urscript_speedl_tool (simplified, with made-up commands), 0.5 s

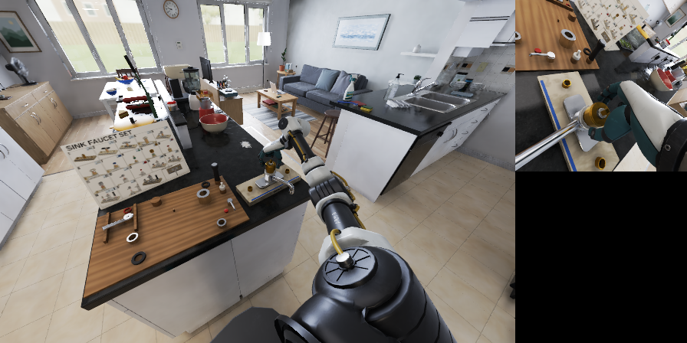R 62 491 660, 0 100 0, -95 0 32, 59, tips 15 10 124, 24 83 126, 7 83 126, -10 40 66, -21 39 59. Base. Head -42 38. Camera 624, 0 63 78, 100 0 0

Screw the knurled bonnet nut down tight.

speedl(in_tool([0.001, -0.001, -0.001, 0.00, 0.00, 0.00]), a=5)
rq_move(129)
set_thumb([0.000, 0.012, 0.000])
set_index([0.000, -0.012, 0.000])
set_middle([0.000, -0.016, 0.000])
set_ring([0.000, 0.000, 0.000])
set_little([0.000, 0.000, 0.000])
set_base([0.000, 0.000, 0.000])
set_head([0.00, 0.00])
